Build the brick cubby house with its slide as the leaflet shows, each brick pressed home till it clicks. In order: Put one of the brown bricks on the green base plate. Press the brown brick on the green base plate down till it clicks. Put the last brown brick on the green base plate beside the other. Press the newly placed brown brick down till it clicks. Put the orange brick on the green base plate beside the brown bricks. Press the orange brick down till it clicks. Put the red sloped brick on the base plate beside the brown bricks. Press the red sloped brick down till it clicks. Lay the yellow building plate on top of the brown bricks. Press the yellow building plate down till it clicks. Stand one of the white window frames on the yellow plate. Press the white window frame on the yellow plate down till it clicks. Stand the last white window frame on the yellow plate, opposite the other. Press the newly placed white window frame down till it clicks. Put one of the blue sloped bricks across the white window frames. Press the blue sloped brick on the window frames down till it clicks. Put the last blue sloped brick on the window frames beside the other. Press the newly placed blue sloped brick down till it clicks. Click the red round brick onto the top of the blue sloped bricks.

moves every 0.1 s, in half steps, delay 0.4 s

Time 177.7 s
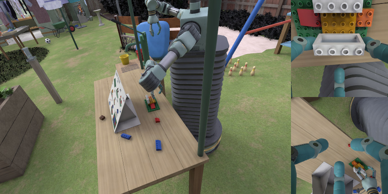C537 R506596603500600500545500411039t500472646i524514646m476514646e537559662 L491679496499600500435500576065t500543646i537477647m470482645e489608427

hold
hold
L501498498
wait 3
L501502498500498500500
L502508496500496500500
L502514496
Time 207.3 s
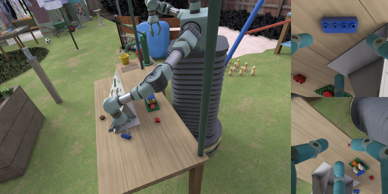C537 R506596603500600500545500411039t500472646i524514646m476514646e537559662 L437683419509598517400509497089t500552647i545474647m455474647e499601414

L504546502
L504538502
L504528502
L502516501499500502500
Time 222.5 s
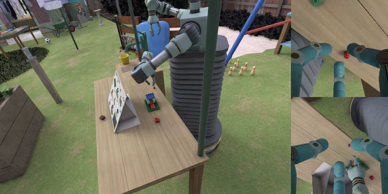C537 R506596603500600500545500411039t500472646i524514646m476514646e537559662 L487677533500600500400500506028t500522647i519489646m482489646e474614462

hold
hold
hold
L504498497500500500500
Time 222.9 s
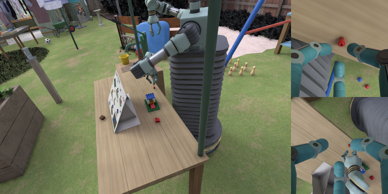C537 R506596604500600500545500411039t500472646i524514646m476514646e537559662 L489683545500600500406500535028t500522647i519489646m482489646e472614477

hold
L502500496
L501508498
L501520498
L501534498
L502546496
L501548498
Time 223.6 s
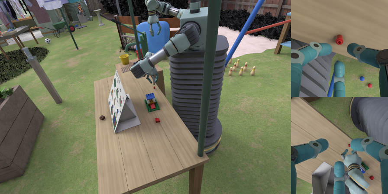C537 R506596603500600500545500411039t500472646i524514646m476514646e537559662 L490684546500600500407500537028t500522647i519489646m482489646e472615478

L502546496
L501538498
L501528498
L501518498
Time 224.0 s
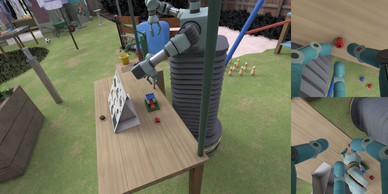C537 R506596603500600500545500411039t500472646i524514646m476514646e537559662 L489688546500600500407500537028t500522647i519489646m482489646e473617478

hold
L501504498
hold
hold
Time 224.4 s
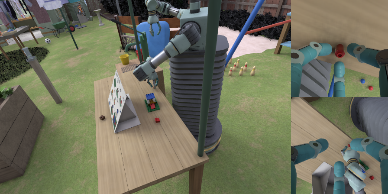C537 R506596603500600500545500411039t500472646i524514646m476514646e537559662 L490695545500600500407500537028t500522647i519489646m482489646e475621478

hold
hold
hold
Lt500495500i497502500m503502500
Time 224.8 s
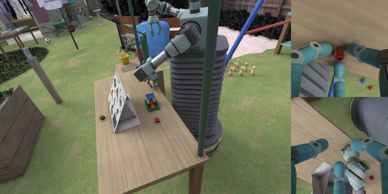C537 R506596603500600500545500411039t500472646i524514646m476514646e537559662 L489696545500600500407500537028t500522647i519489646m482489646e476621478

hold
Lt500494499i496502500m503503500
Lt500495500i496502500m504503500
Lt500495500i496502500
Lt500496500i496502500m504502500
Lt500495500i496503500m504502500
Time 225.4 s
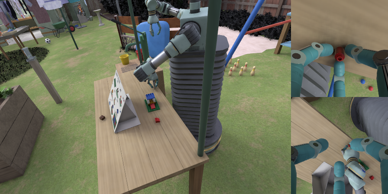C537 R506596603500600500545500411039t500472646i524514646m476514646e537559662 L489696545500600500407500537021t500517647i517490646m484490646e476622478

Lt500498498i497502498m503502498
Lt500495497i493504496m507504496
Lt500492495i489506493m511506493
hold
hold
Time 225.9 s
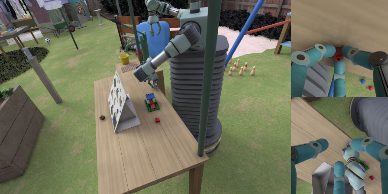C537 R506596603500600500545500411039t500472646i524514646m476514646e537559662 L489696545500600500407500537013t500513647i513492647m487492647e476621478

L503496499m510505495
L503492499
L501488498
L500480496
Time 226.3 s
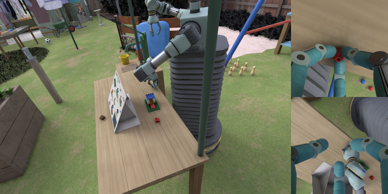C537 R506596603500600500545500411039t500472646i524514646m476514646e537559662 L489696545500600500407500537011t500512646i512493646m488493646e476621478

L499464488500490500500
L495444478500476500500
L488422455500448500500
L479406426500418500500
L471402401500396500500
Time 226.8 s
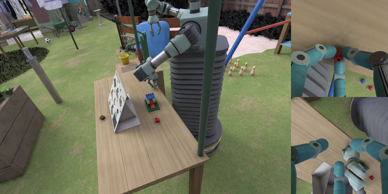C537 R506596603500600500545500411039t500472646i524514646m476514646e537559662 L489695545500600500407500537011t500512646i512493646m488493646e476621478

L466404380500384500500
L463416366500380500500
L460428358498378499500
L460442353498378499500
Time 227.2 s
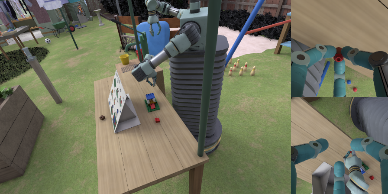C537 R506596604500600500545500411039t500472646i524514646m476514646e537559662 L487684539500600500401500511011t500512646i512493646m488493646e474617472

L460452355498380499500
L463466366500392500500
L467478383499408502500
L477492412500430500500
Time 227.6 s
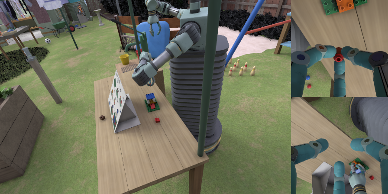C537 R506596603500600500545500411039t500472646i524514646m476514646e537559662 L482671519500600500413500451011t500512646i512493646m488493646e477612452

L484500440497452501500
L491502467498472499500
hold
hold
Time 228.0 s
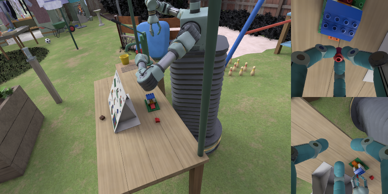C537 R506596603500600500545500411039t500472646i524514646m476514646e537559662 L476666499500600500452500412011t500512646i512493646m488493646e486609432

L501498498
L503498499
hold
hold
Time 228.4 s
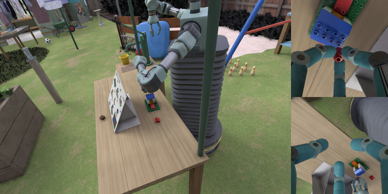C537 R506596603500600500545500411039t500472646i524514646m476514646e537559662 L474667494500600500467500406011t500512646i512493646m488493646e491608426

hold
L502502501
L504506502
L503514504
L503518504
L502522501
L502522501
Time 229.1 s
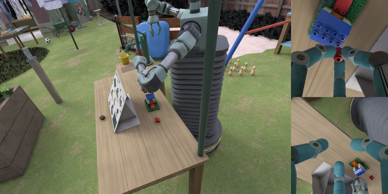C537 R506596603500600500545500411039t500472646i524514646m476514646e537559662 L474667493500600500467500406011t500512646i512493646m488493646e491608426

L502518501
L502512501
L502508501
L503506499
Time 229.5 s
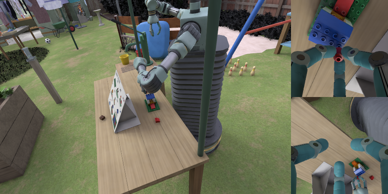C537 R506596603500600500545500411039t500472646i524514646m476514646e537559662 L474670494501600500467500406011t500512646i512493646m488493646e491609426

L503504499
L503504499
hold
hold
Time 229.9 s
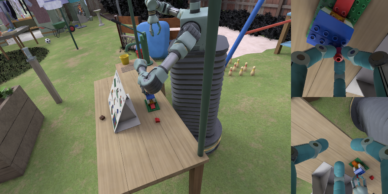C537 R506596603500600500545500411039t500472646i524514646m476514646e537559662 L474672494500600500467500406011t500512646i512493646m488493646e492611426

hold
L503504499
L503508499
L503512499
L503514499
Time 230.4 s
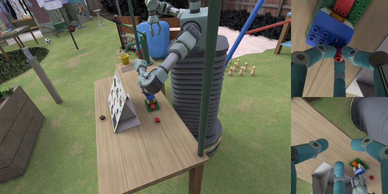C537 R506596603500600500545500411039t500472646i524514646m476514646e537559662 L474673494500600500467500406011t500512646i512493646m488493646e492611426

L503512499
hold
hold
L503510499500500500500
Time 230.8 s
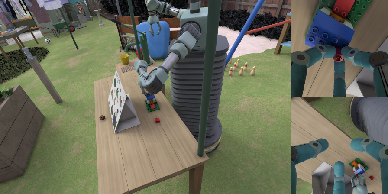C537 R506596603500600500545500411039t500472646i524514646m476514646e537559662 L474674494500600500467500406011t500512646i512493646m488493646e492612426

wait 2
L503506499
L503502499
L503500499
L503496499
